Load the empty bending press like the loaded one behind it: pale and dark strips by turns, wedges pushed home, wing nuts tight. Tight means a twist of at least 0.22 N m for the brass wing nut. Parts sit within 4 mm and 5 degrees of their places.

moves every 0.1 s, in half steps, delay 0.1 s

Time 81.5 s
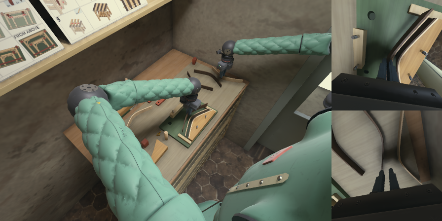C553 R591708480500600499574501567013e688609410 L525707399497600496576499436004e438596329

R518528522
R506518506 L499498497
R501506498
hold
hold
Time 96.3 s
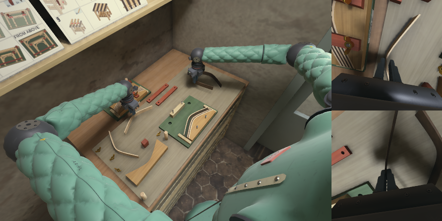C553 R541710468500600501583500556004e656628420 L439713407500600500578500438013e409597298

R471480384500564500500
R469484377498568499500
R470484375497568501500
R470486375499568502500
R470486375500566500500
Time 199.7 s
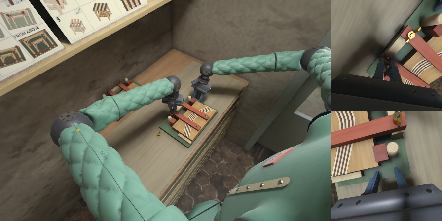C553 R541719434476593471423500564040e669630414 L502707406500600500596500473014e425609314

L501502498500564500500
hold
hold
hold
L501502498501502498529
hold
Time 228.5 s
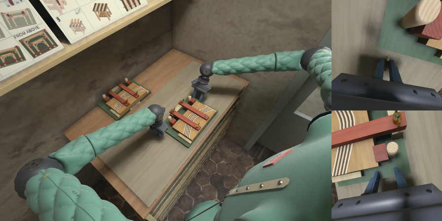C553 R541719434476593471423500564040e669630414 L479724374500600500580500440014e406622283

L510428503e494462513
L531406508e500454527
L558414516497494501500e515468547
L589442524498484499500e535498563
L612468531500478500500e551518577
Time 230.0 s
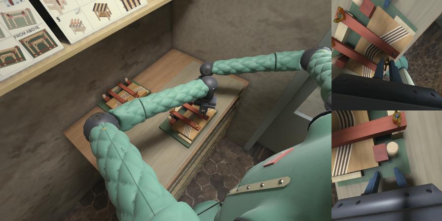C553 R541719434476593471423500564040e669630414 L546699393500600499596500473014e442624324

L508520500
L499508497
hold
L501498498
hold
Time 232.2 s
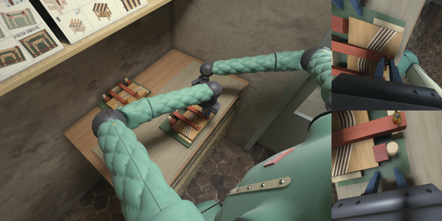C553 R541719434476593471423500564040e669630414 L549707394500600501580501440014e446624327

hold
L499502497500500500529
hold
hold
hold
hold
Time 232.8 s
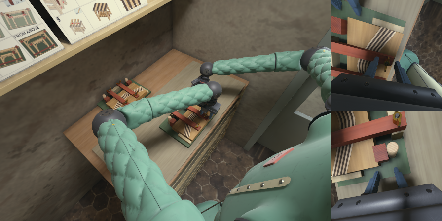C553 R541719434476593471423500564040e669630414 L549707394500600501579501439043e446624327

hold
L511496504e517496514
L531492516
L550490507
L563494478
L536498446
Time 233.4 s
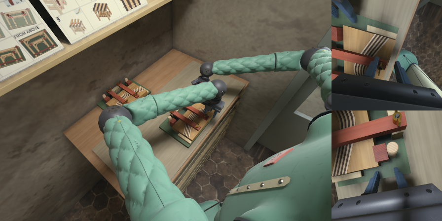C553 R541719434476593471423500564040e669630414 L557706395500600501579501439044e451623331

L489498423
L444498445498500499500e446494466
L430500495e459486477
L461500544
L513500571
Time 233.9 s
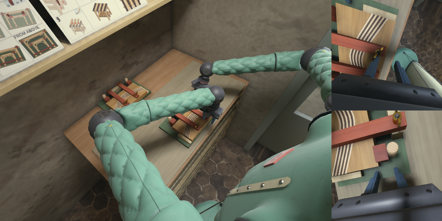C553 R541719434476593471423500564040e669630414 L550707387500600500579500439043e444623326

L555498553
L570498505
L540498454
L489498423e464502476
L445498443e444492465
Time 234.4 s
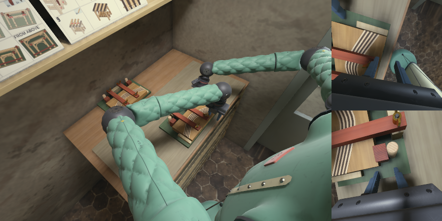C553 R541719434476592471423500564040e668630414 L559707389499600500579501439044e452625331

L431498493
L460498542500500500500
L511500571
L554498555
L570498503e553508531
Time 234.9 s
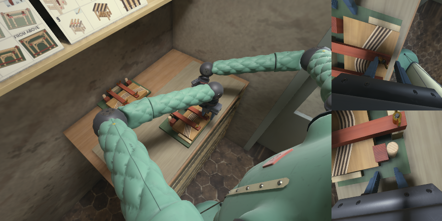C553 R541719434476593471423500564040e669630414 L553707394500600500579500439043e447623328

L542498454
L486498424
L443498440
L430498488
L460498542
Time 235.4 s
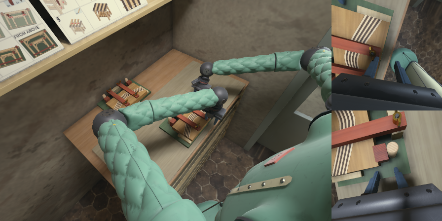C553 R541719434476593471423500564040e668630414 L553707384500600501579501439043e446624327

L513500573e547496536
L556500555
L570498505
L540498454
L486496424
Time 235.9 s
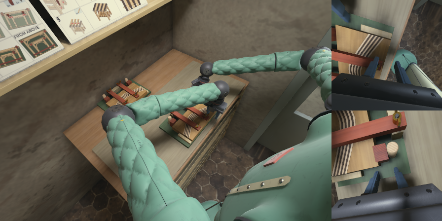C553 R541719434476592471423500564040e669630414 L560708393499600500579500439044e453624332

L443496440e444494464
L430498490e456488474
L457498537e494490500
L505502558e536502526
L525500548
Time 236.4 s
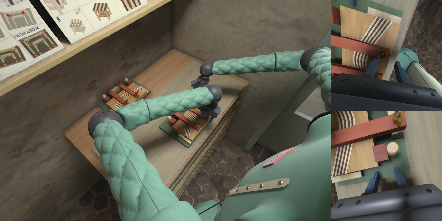C553 R541719434476593471423500564040e669630414 L549707390500600500579500439043e444623326

L502500521
L479498500
L481498494
hold
hold
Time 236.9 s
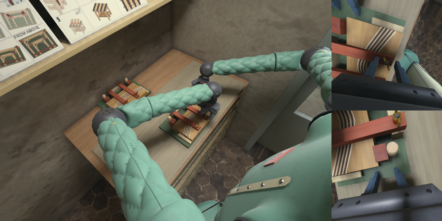C553 R541719434476593471423500564040e669630414 L549708394500600500579500439043e446623328

hold
hold
L501498498500500500460
L499498497500500500460
L499498497500500500460
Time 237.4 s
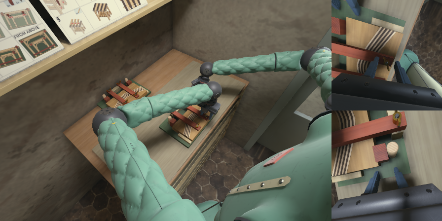C553 R541719434476593471423500564040e669630414 L549708394500600500579500439043e446623328

L499498497500500500460
L501496498500500500480
hold
L501496498500506500500
L499496497500532500500
L499496497500562500500
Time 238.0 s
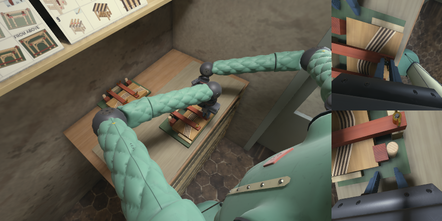C553 R541719434476593471423500564040e669630414 L549708394500600500578500438014e446623328

L501496498500578500500e509470518
L501496498500578500500
L499496497500550500500
L499496496500522500500
hold
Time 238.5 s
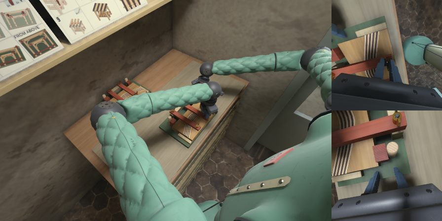C553 R541719434476593471423500564040e669630414 L549708394500600500535500406014e447617330

hold
L499496496500504500526
hold
hold
hold
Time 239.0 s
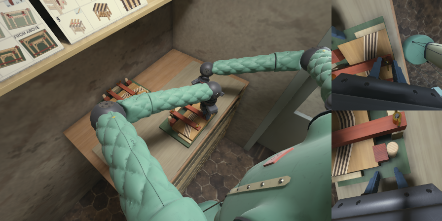C553 R541719434476593471423500564040e669630414 L549708394500600500533500406039e446617330

R502516494 L500496500
R502508494 L500480500
R502496494 L499460496
R502478494 L493448487
R501458496503500499500 L486446472e477468493
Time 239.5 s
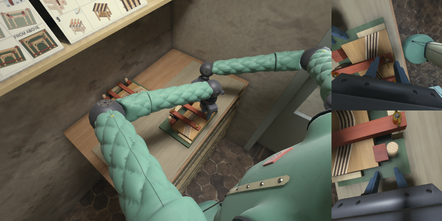C553 R541719434476593471423500564040e669629414 L549704394500600500532500405040e446615330

R503454499516500490500 L464460442
R508464502528500477500 L443480413
R516464516539500468500 L429492398
R529456534542500465500 L431494401e431490439
R551452558529500475500 L431496401
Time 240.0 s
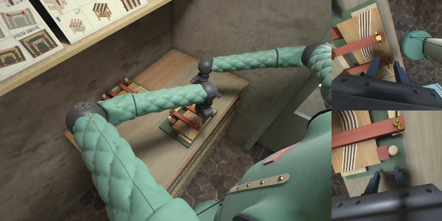C553 R543710436489599488423500564040e668625416 L538696379500600501532501405040e430608320

R568450576e527456502 L432498401
R579452583 L435496400
R574452580 L435496400
R557462560 L431496399
R541470544 L427496398e439482407
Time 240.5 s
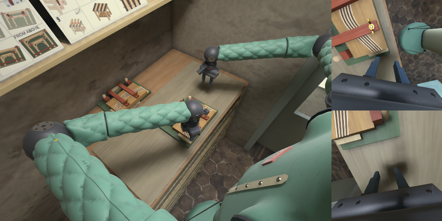C553 R559698455500600500423500564040e677613415 L520695353500600501532500405040e411605300

R519484521 L429496398
L433496406
R500498500 L447496422
L463496444
L482498469
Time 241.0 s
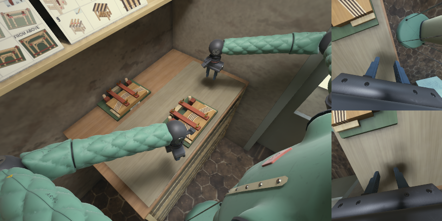C553 R565694461500600500423500564040e680610415 L502694329500600501532500405040e396601274

hold
hold
hold
hold
hold
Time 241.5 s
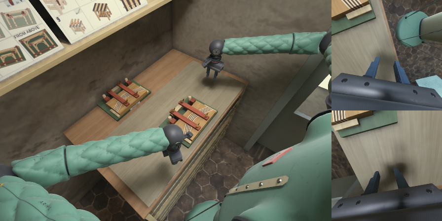C553 R565695461500600500423500564040e680610415 L500694326500600500532500405040e394600270

hold
hold
R499496496
hold
hold
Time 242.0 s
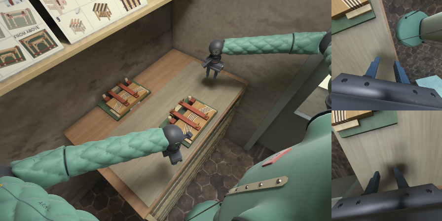C553 R565694461500600500423500564040e680610415 L500694325500600500532500405040e394600270

hold
L499498496
hold
hold
hold
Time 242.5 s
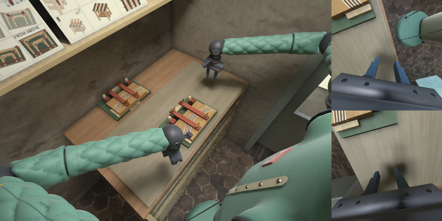C553 R565694461500600500423500564040e680610415 L500694325500600500532500405040e394600269

hold
hold
hold
hold
hold
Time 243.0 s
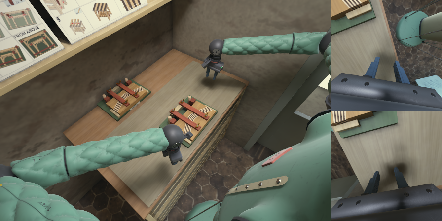C553 R565694461500600500423500564040e680610415 L500694326500600500532500405040e394600269

hold
hold
hold
hold
hold
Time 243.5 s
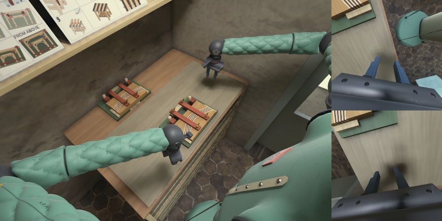C553 R565694461500600500423500564040e680610415 L500694326500600500532500405040e394600269

done
